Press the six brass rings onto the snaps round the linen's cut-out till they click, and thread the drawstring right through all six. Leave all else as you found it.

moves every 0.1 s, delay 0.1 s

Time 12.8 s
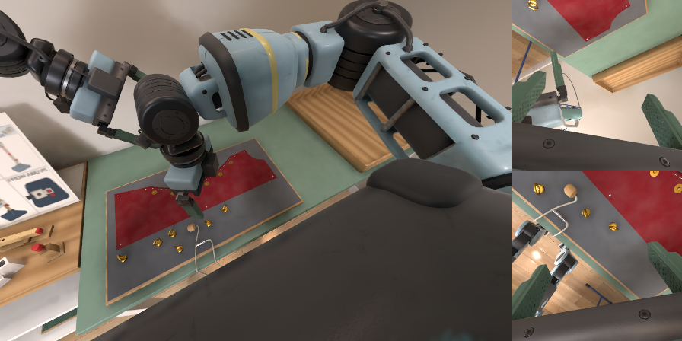C553 R469588302500600500507500600110e540524331 L450556330569569523507462592110e385530248

L512474505481473466500e488503485
L506474507478473465500e489505486
L500475509476473463500e489505485
L493476511473472461500e489504484
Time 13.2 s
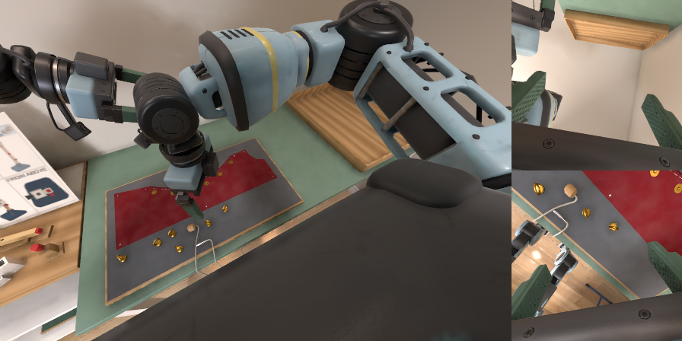C553 R469587302500600500507500600110e540524331 L454545333584538539458501591110e380531242

L485480513471473460500e489503482
L477484514469473458500e489503481
L470490515467472456500
L464499514466472455500
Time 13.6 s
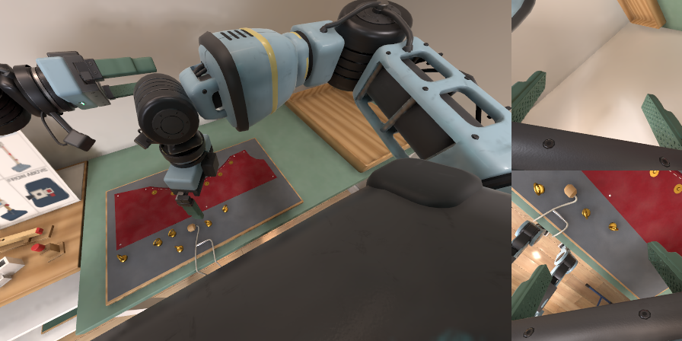C553 R469588302500600500507500600110e540524331 L447538339577511563448567553110e375532235

L459506512467472455500
L455515509467472455500
L453523505467472455500
L452530499468471454500
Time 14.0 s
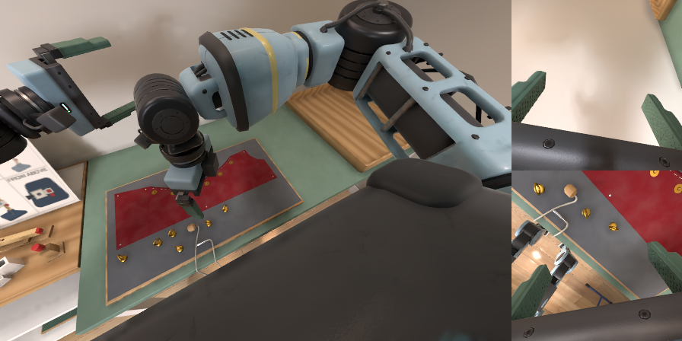C553 R469588302500600500507500600110e540524331 L428542343549506587499600494110e371534227

L454535493469470455500
L459540487470469458500e495499485
L464542481471469460500e496494486
L470541476472469462500e497496489
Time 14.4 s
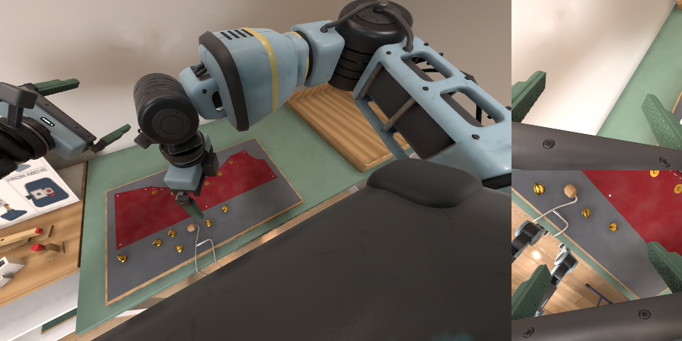C553 R469588302500600500507500600110e540524331 L410558339516528595568567469110e368535219

L476539471474469465500e498495491
L482537467475470469500e498496492
Re501497500 L488532463476471472500e499495493
L494529461477472475500e499495494
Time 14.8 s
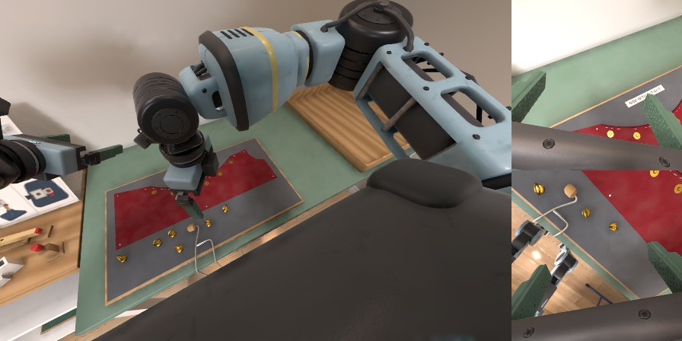C553 R469587302500600500507500600110e540524331 L400574325497560580599513493110e367533214

L498524460478473478500e500493496
L501522459478475481500
L503515460479477484500
L506513460480479487500
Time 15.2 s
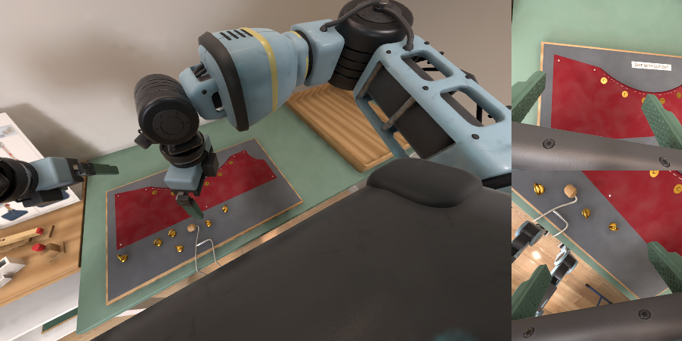C553 R469588302500600500507500600110e540524331 L399585308494584553593486533110e366532212

L507508462482481490500
L507505464483483491500e500495498
L507503466484485493500e500494498
L507501469485487495500e500495499
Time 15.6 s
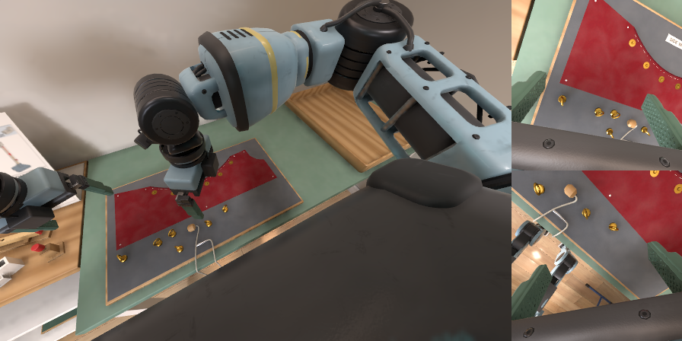C553 R469588302500600500507500600110e540523331 L402588291496596527578486561110e366530210

L506499473487488496500e500495499
L506500476489490496500
L505499479490492497500
L503498484492494498500
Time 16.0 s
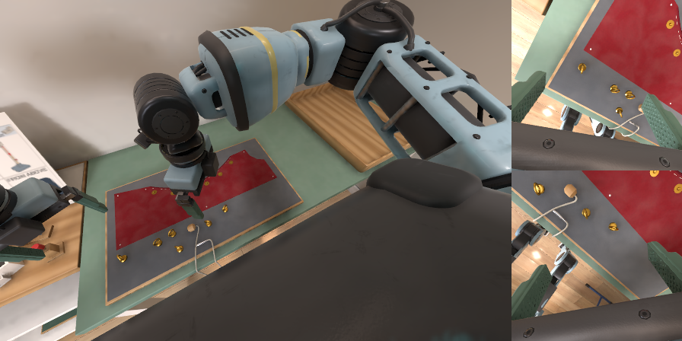C553 R469588302500600500507500600110e540524331 L405588279499600508566494575110e366529209

L502498489494496499500
L502499492496497500500
hold
L500500499
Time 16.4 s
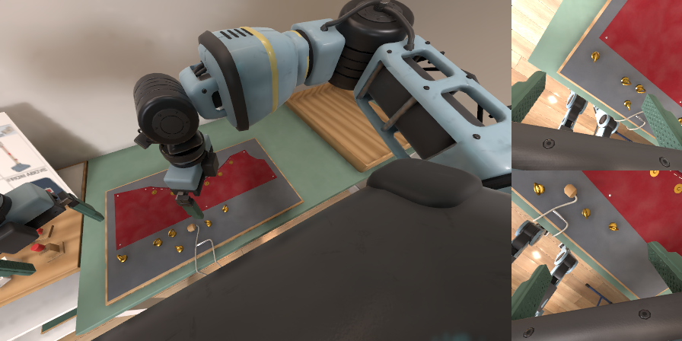C553 R469588302500600500507500600110e540524331 L406588274500600500561500579110e366528209

hold
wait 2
R500505500e501515503 L501505500e498513501
R500513500499500500500e500536506 L501513500499500499500e496534503
R501521500e499552508 L500521500e496548503
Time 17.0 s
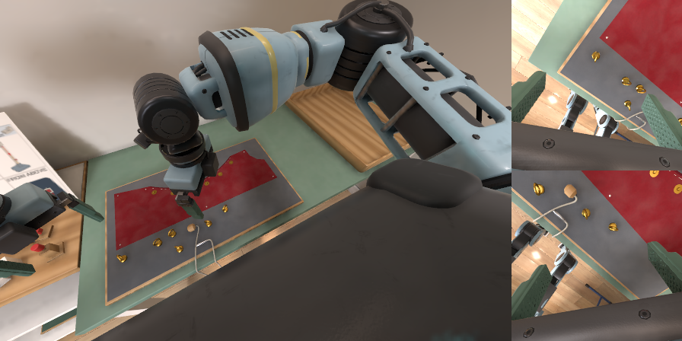C553 R469588302500600500507500600110e540525332 L406588274500600500561500579110e366530209

R500525501e497555506 L499525500e497551503
R500527500e497552504 L500527500e498549503
R500522500e497542503 L501522500e499540503
R500520500e496539502 L501520500e499537503
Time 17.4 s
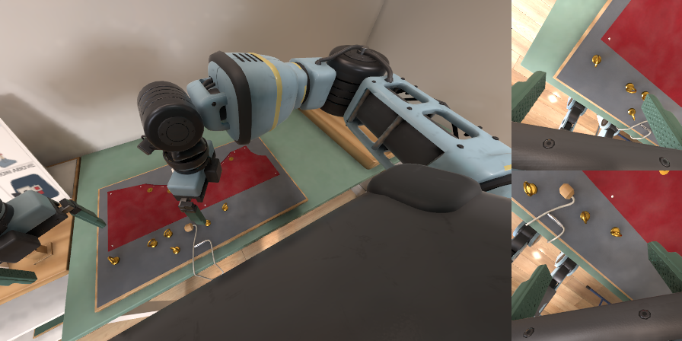C553 R470589299500600499507501600110e541539331 L407589271500600499561501579110e366542208

R500520500e496539501 L500520500e500538503
R500518500e496535501 L500518500e500536503
R500516500501499500500e495534500 L500515500501500500500e501535504
R500510500e495531499 L500510500e501532504
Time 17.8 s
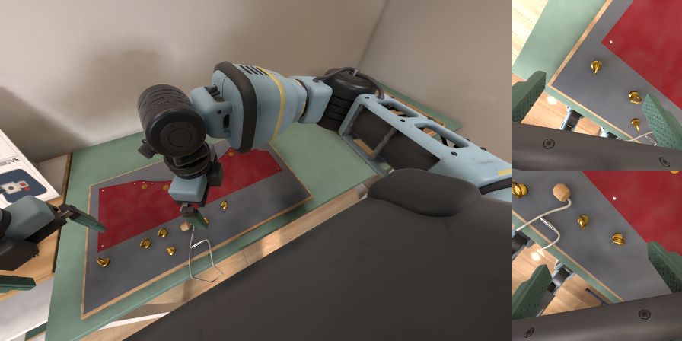C553 R471588297500600499507501600110e541546330 L409588269500600499561501579110e367548207

Re496520499 Le502521503
hold
hold
R501501500
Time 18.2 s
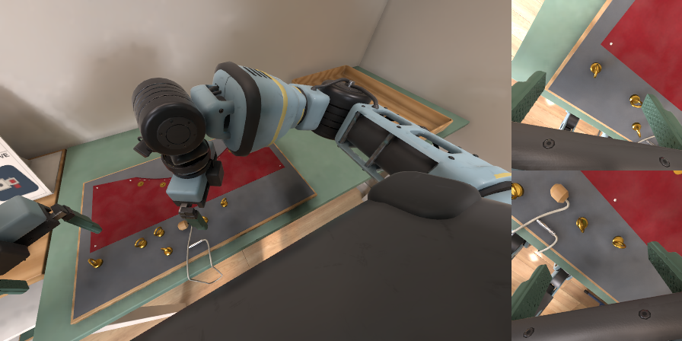C553 R472586296500600500506500600110e540550328 L409586268500600500561500579110e368553207

hold
R495507497500500500460e496498499 L500506500500500500460
R482522491500501499460e484498496 L501522500500499500460e499500494
R476529488500501499460e478503493 L501529499500499500460e500502493
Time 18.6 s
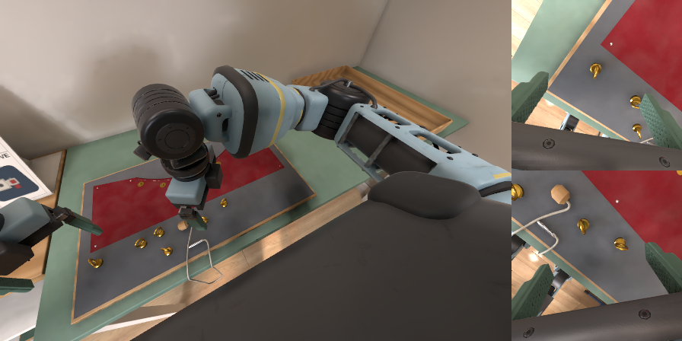C553 R470589295500600500507500600097e539550328 L409589268500600500561500579097e368553207

R485518492500500500460 L500518499500500500460e500502496
R496505498500500501460 L501505499500500500460
R501501500500500501460 L501500500500500500460
hold
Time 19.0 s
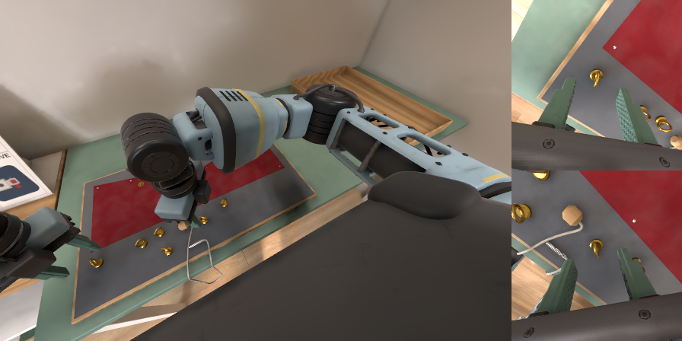C553 R465595292500600500507500600040e533551326 L409595268500600500561500580040e368554205

hold
hold
hold
L500505500
L500512500500501500500
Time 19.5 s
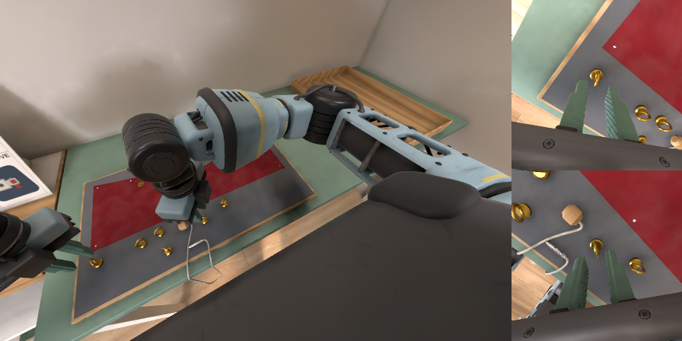C553 R465595292500600500507500600021e534551327 L409595268500600500561500579021e368554205

L500517500
L500519500
L500516500
L500512500500500500479
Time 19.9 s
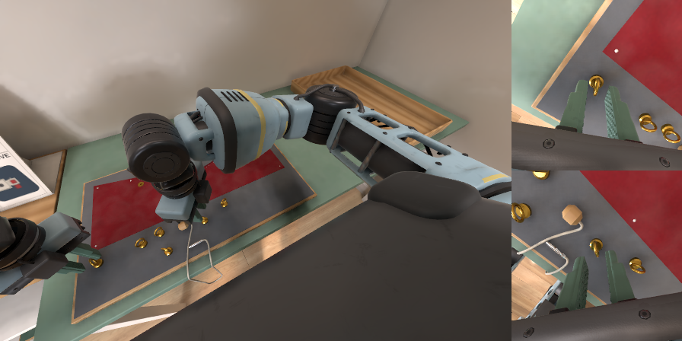C553 R465595292500600500507500600021e534551327 L410602268500600500561500579021e369557204

L500507500
L500504500
hold
hold
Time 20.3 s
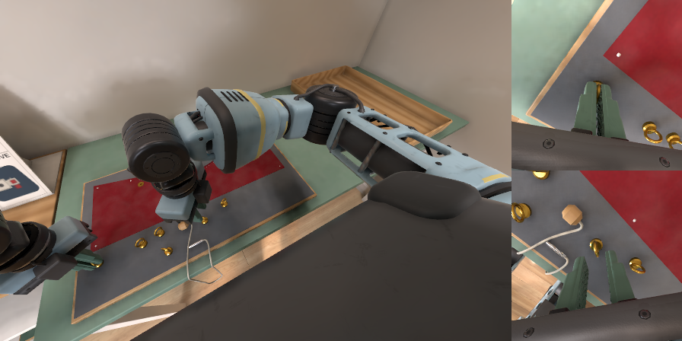C553 R465595292500600500507500600021e534551327 L409605268500600500561500579004e369558204

L500501500
L500498500
L500485500500502500500
L500473503501505500500
L501472516500513500500
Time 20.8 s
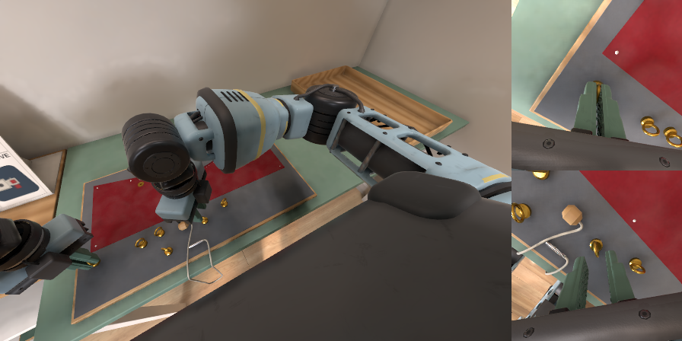C553 R465595292500600500507500600021e534551327 L409601268500600500563500578004e369557204

L502479533500522500500
L503490547500528501500
L504498554500530501500
L504501557500531501500e518496548
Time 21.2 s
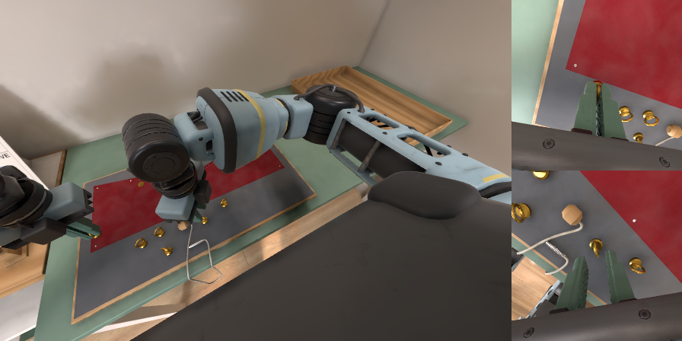C553 R465595292500600500507500600021e534551326 L410594283500600500586500552004e371555217

L504501557501531501500e520493545
L504501555501529500500e523493542
L503501551501527500500
L502501544501524501500
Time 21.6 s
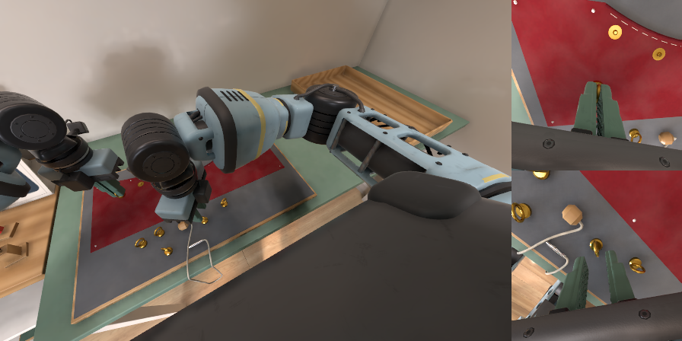C553 R465595292500600500507500600021e534551327 L412594308501600499600499509004e381553237

L502502536501519501500
L501501522501511501500
hold
hold
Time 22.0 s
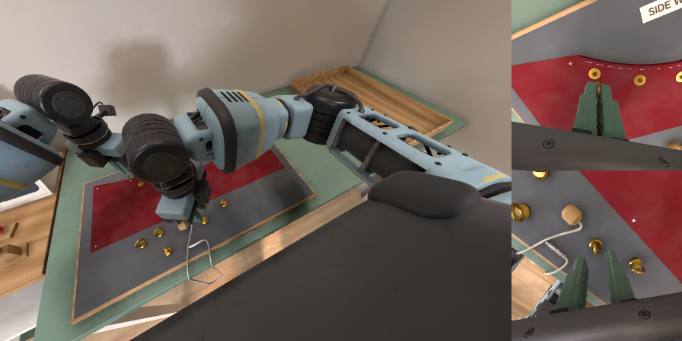C553 R465596292500600500507500600021e534551326 L413595320500600500599500486004e389551248

hold
L499507500
L498513500
L498518500
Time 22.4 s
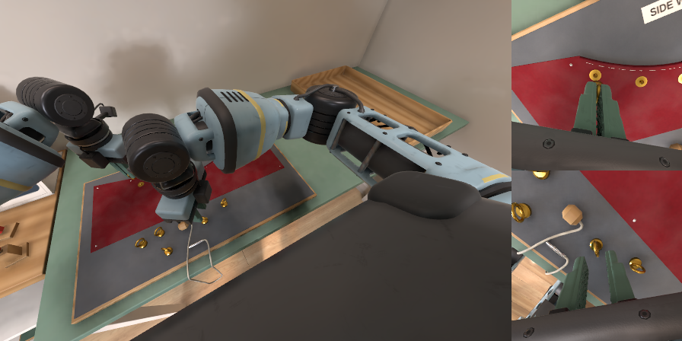C553 R465595292500600500507500600021e534551327 L413597320500600500599500486004e389551248

L499518500
L500515500
L500512500
L500509500
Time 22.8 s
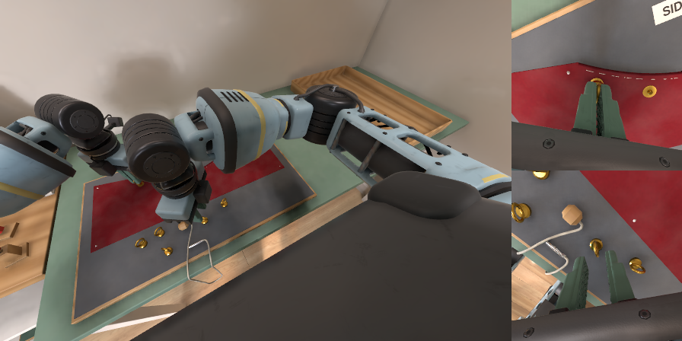C553 R465595292500600500507500600021e534551327 L412603320500600500599500486004e390555248

L500508500
L500510500
L500514500
L500517500
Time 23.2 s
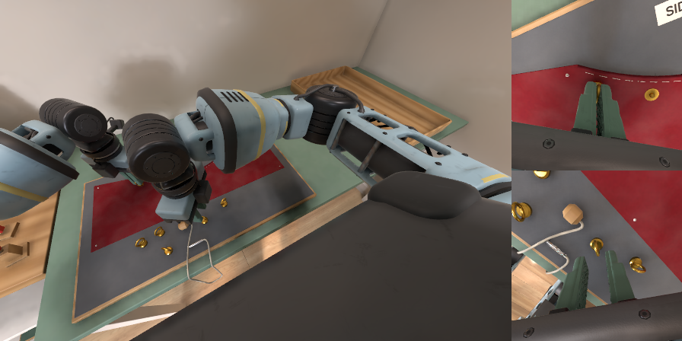C553 R465595292500600500507500600021e534551327 L412605321499600501599501486004e389556248

L500519500
L500519500
hold
hold
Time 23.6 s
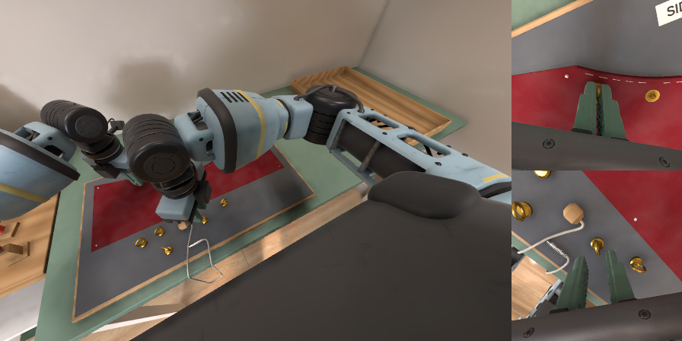C553 R465596292500600500507500600021e533552327 L412606321500600501599500486004e389557248

R498506502 L500509500
R498512501500499500500 L500502500
R499517500 L500500500
R500518500 L500499500499500500517
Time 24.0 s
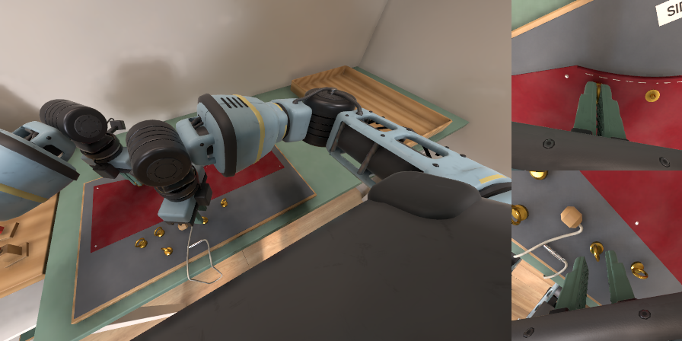C553 R465599292500600500506500600021e534553326 L412605320500600501599500486004e390556247

R500516500
R500512500500500500479 L500498500
R500507500 L500498500
R500503500 L500495499500501500500e498494500
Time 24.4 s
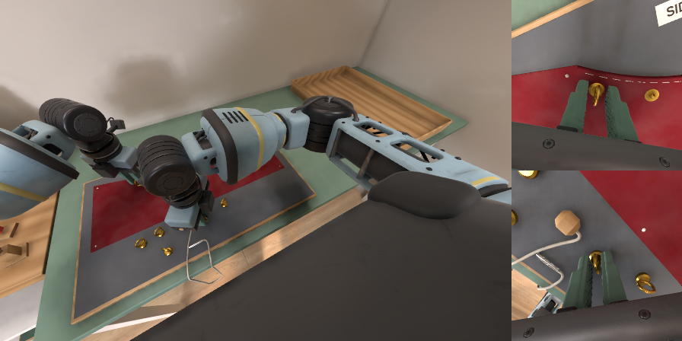C553 R465605292500600500506500600005e534556326 L412605320500600500599500486021e390556247

L500482498
L501469494500502500500
L505473476500506500500
R500498501 L508486456500510500500
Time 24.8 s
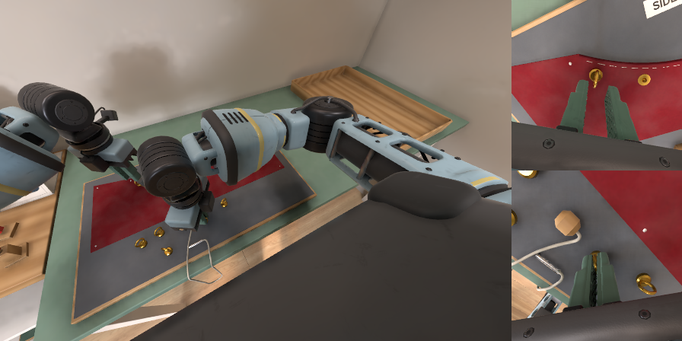C553 R464605292500600500506500600004e534557326 L413596318500600500599500483021e388552247

R500483501500502499500 L510496443500511500500e473503462
R500469504500505500500 L511500439500512500500e475502460
R501471522500511500500 L512501438499512499500
R503483542500518500500 L511501442499511499500
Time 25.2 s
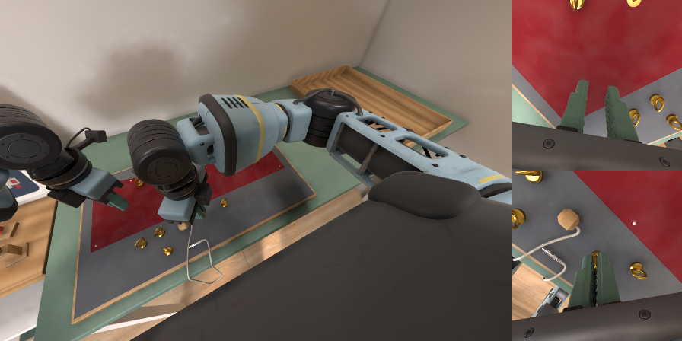C553 R465596294500600500511500599004e534553326 L417593293499600501594501467021e378552233

R504493556500522500500 L510502450499510500500
R504499562501522500500 L508502459499508500500
R504501562501522500500e515494505 L505501475499505499500
R504501558500521500500e512492504
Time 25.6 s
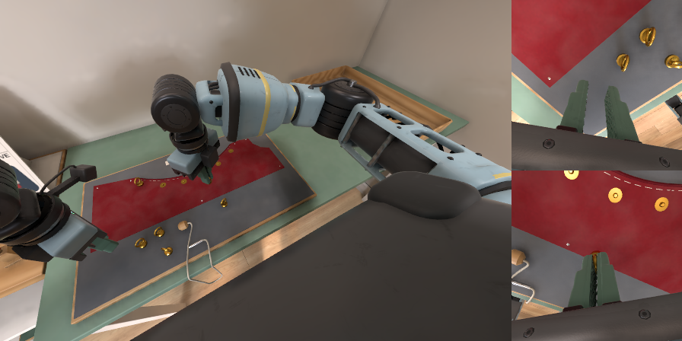C553 R466594318500600500542500591004e542550329 L421594273500600501589501455021e371553218

R503501552500518500500e506495502
R502501541501514500500
R502501524501509500500
hold
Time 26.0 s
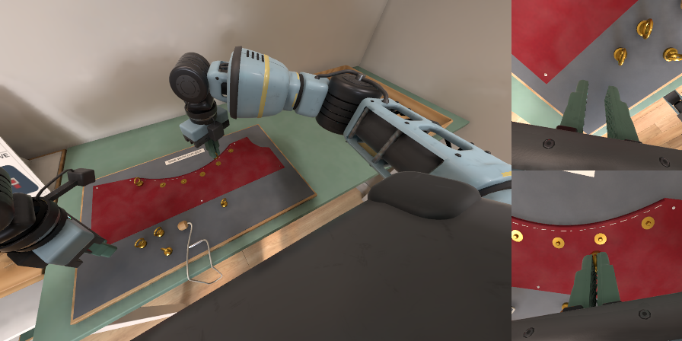C553 R468594338501600500564500577004e544548330 L421593273500600500589500454021e371553217

hold
hold
hold
hold
R499506500 L510501504
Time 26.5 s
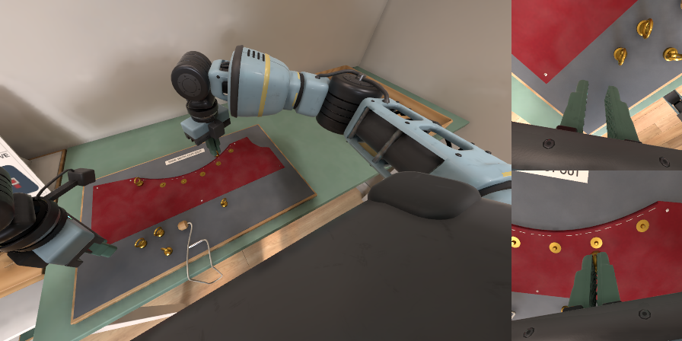C553 R468594339501600500564499576004e545548330 L421593273500600500589500454021e371553217

R498513501 L519502509
R499518502 L523503512e510502524
R499518501 L521503511e510500522
R500516500 L513502507
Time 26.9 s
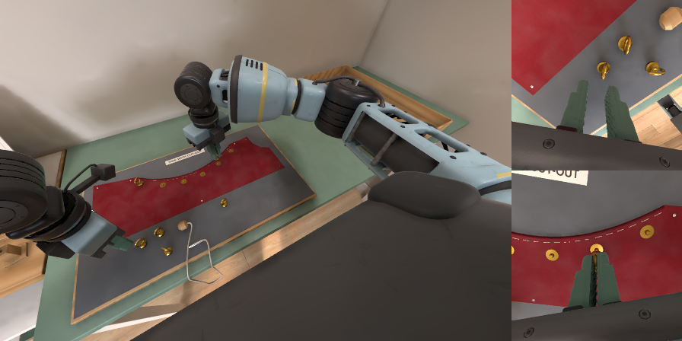C553 R468600340501600500564500576004e544550330 L429595276500600500589500454021e374555224

R500512500
R500509500 L500500500500500500500
R500508500
R500510501
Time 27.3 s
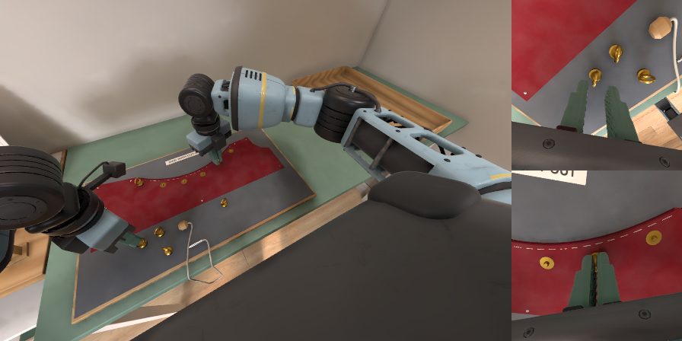C553 R468605340501600500564500577004e544553329 L431595278500600500589500454021e375555227

R500514501
R500517501
R500518501
R500519501
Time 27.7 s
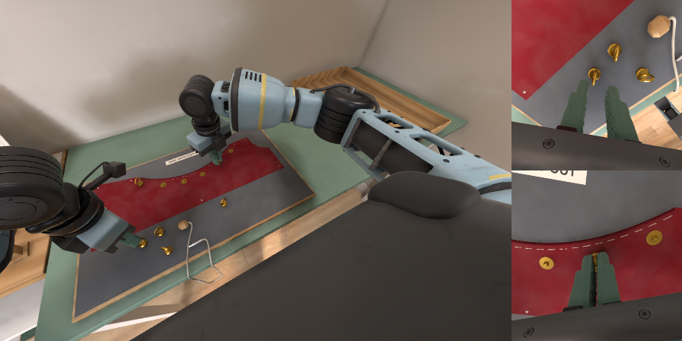C553 R467605340500600500564499577004e544554330 L431595278500600500589500454021e375555228

hold
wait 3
L498501503
hold
hold
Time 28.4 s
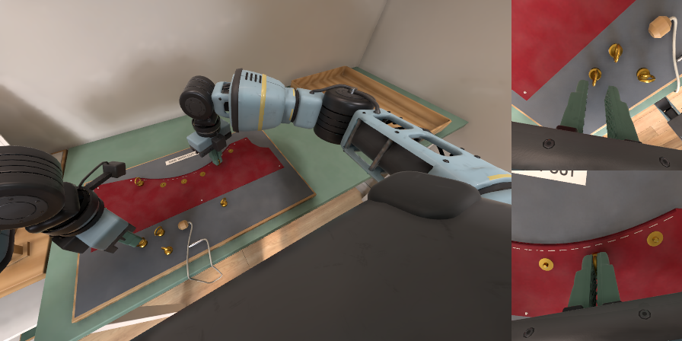C553 R467605340500600501564499577004e544554330 L430595278500600500589500454021e375555228

L499501502
hold
R500516501 L499502502
R500510501 L499506502
R500502501 L498512502
R500500501 L498517502500501500500
R500499501500500500517 L499519501
